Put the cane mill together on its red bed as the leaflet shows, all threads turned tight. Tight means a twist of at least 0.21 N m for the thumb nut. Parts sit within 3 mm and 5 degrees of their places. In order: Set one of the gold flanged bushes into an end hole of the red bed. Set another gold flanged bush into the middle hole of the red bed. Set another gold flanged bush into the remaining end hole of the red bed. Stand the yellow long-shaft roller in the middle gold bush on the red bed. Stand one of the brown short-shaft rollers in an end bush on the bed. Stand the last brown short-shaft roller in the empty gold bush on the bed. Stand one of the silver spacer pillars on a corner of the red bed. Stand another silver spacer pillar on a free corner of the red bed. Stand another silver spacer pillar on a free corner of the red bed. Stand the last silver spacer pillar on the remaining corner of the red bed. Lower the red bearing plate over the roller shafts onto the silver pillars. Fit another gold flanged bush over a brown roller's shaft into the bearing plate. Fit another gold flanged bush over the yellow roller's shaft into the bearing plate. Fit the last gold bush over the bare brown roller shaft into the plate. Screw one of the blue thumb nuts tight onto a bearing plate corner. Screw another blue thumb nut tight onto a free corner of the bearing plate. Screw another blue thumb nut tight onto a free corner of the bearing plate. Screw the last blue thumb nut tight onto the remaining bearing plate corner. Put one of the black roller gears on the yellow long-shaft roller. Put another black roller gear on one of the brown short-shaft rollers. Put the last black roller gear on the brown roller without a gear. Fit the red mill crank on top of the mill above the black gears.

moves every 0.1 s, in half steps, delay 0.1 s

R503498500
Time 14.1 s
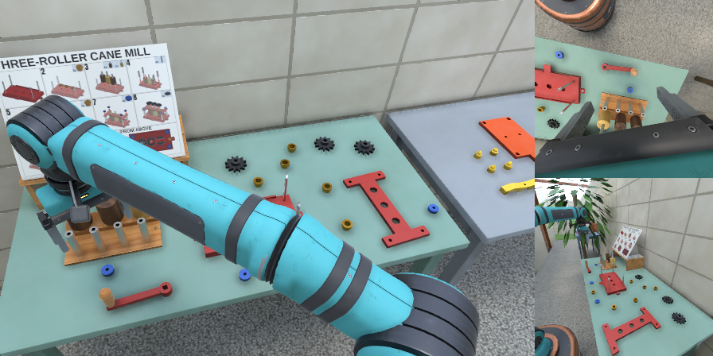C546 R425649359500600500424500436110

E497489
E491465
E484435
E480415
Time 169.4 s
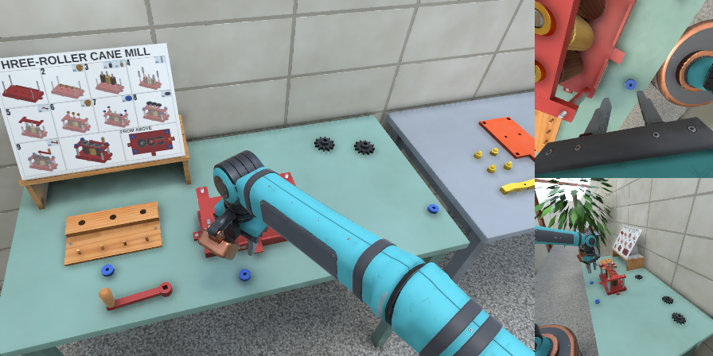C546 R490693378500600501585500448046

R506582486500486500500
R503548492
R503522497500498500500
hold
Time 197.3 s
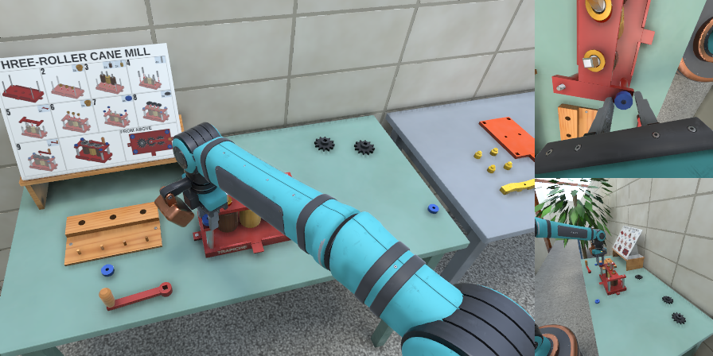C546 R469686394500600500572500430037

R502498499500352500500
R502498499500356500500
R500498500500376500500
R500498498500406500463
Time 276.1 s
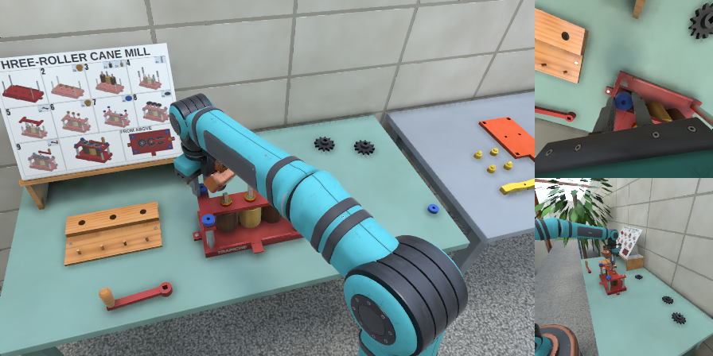C546 R463686419500600500566500575028

R502496499500478500510
R502496499500454500509
R502496499500418500500
R500498497500390500500
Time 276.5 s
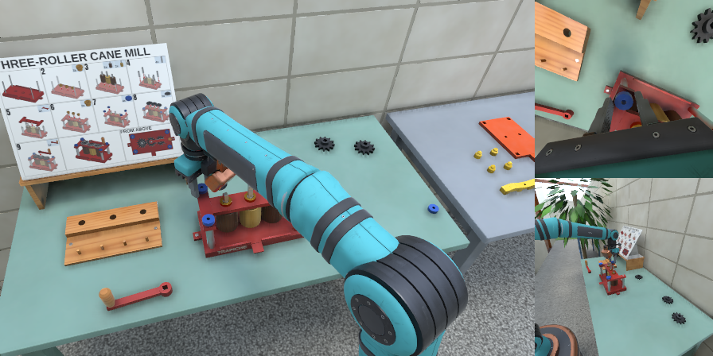C546 R463686419500600500558501581037

R501498497500372500500
R499498498502364499500
R500498500502362500500
R500498498502362500500
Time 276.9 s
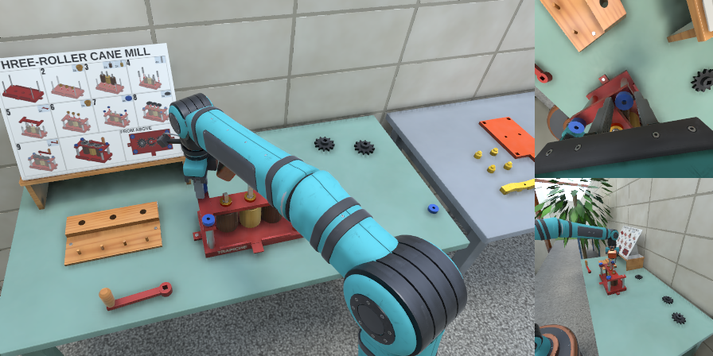C546 R463686419500600499496501600037

R502498499500362500500
R501498498500362500500
R501496498500362500500
R501496499500362500500
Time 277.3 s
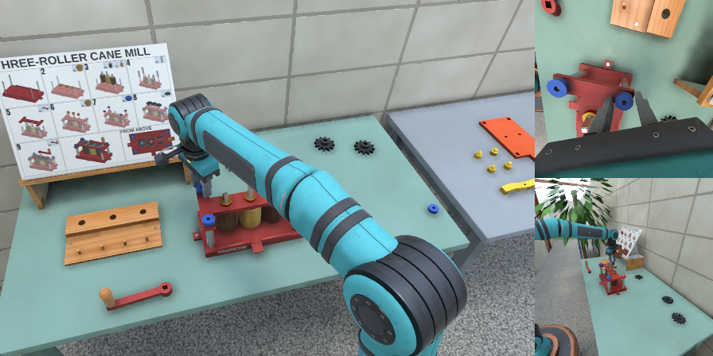C546 R463686419500600500427500568037

R502496499500362500500
R502498499500362500500
R502498498500362502500
R500498498500362502500
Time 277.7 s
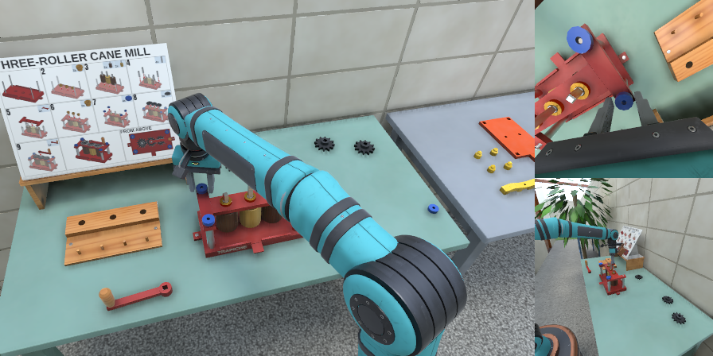C546 R463686419501600500400501497037

R500498498500362502500
R501498498500362500500
R501498498500362500500
R501498499500362500500
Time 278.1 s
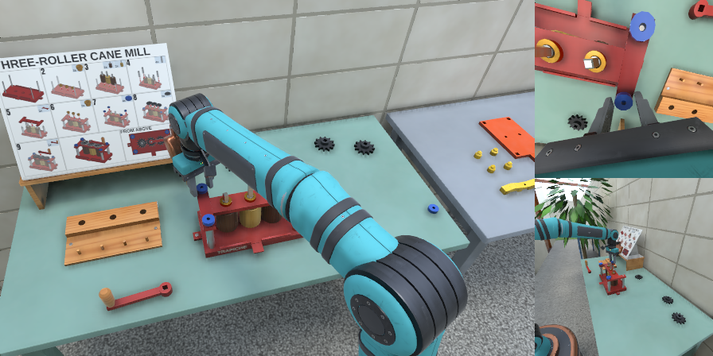C546 R462686419500600500431500428037

R502496499500362500500
R502498499500362500500
R502498498500362500500
R502498498500362500500
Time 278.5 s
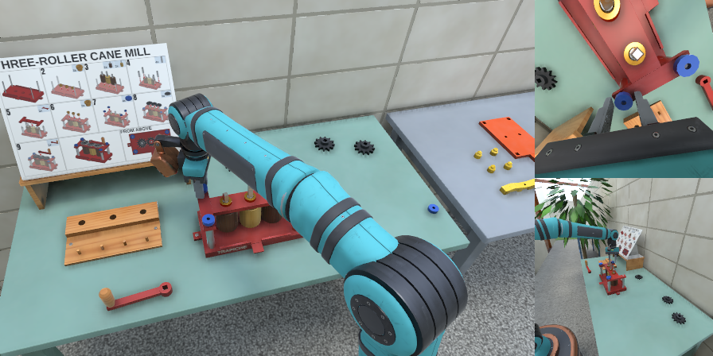C546 R463686419500600500502500400037

R500498498500362500500
R501496498500360500500
R501498498500360500500
R501496499500362500500
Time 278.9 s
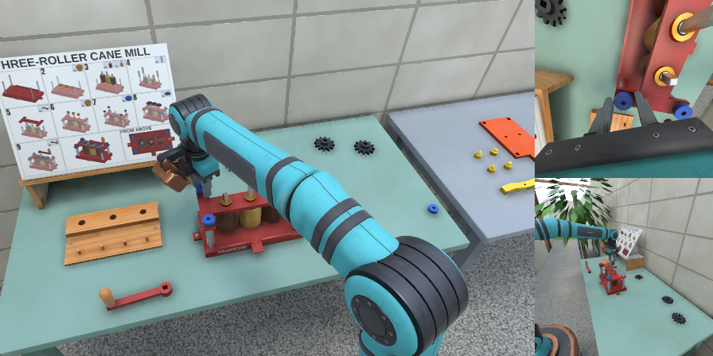C546 R463686419500600500572500431037

R502498499500362500500
R500498500500366500500
R500498498500384500500
R500498498500412500463
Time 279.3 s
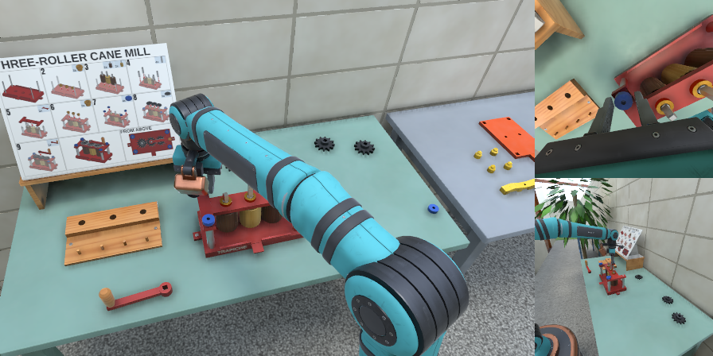C546 R463686419499600500600501501037

R500496498500466500500
R501496498500520500500
R501498498500576500500
R501498498500614500500
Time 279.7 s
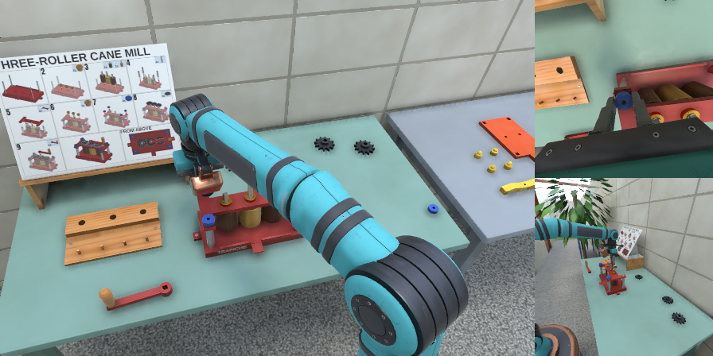C546 R463686419499600500595501532028

R502498498500638500500
R502498498500646500500
R502498498500648500500
R502498499500648500500
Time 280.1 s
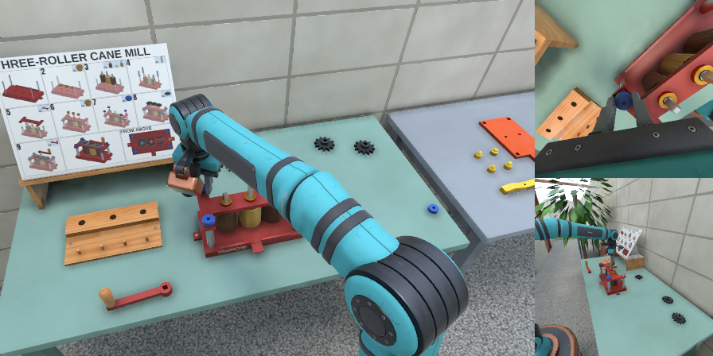C546 R462686419500600500593501464028

R502498499500648500500
R501498499500648500500
R501498498500648500500
R503498499500648500500
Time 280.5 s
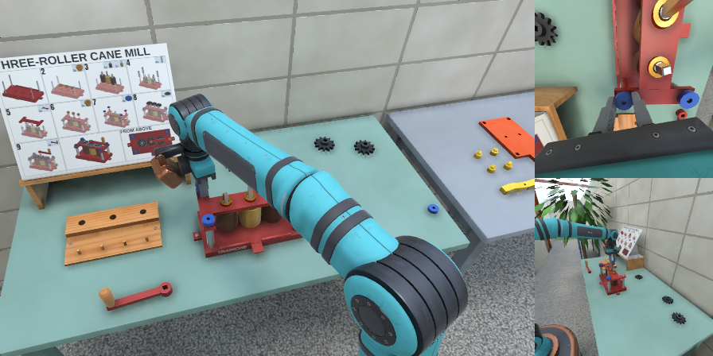C546 R462686419500600501536501407028

R502498498500648500500
R502498498500648500500
R501498498500648500500
R503498496500648500500
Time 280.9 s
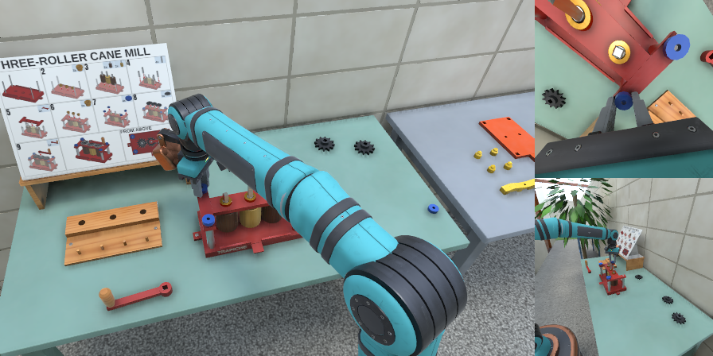C546 R462686419500600500455501411028

R503498497500648500500
R503498497500648500500
R502498496500648500500
R501498496500650500500
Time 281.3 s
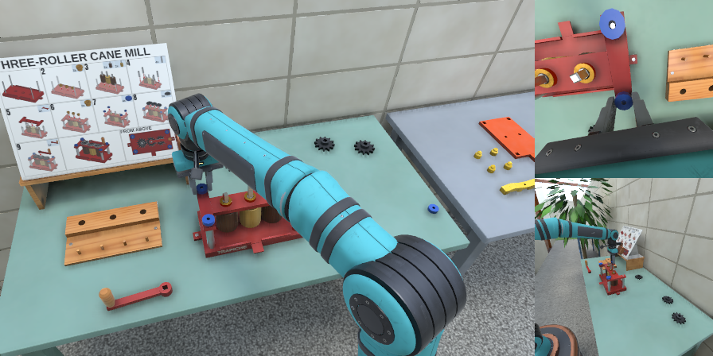C546 R462686419501600500403501474028

R502498496500650500500
R502498498500648500500
R501498497500648500500
R501498497500648500500
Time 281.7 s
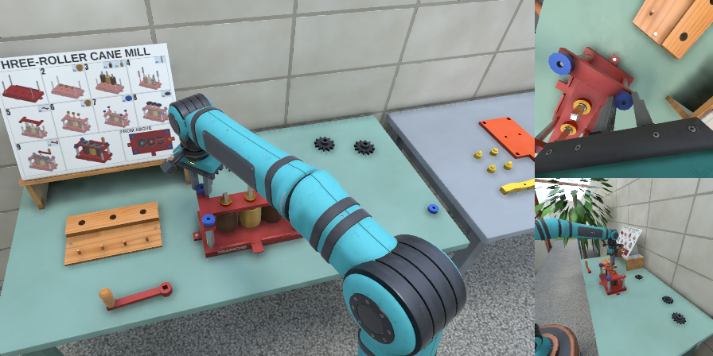C546 R463687419500600500416501555028

R500498497500648500500
R501498498500648500500
R501498498500648500500
R500498498500640500500
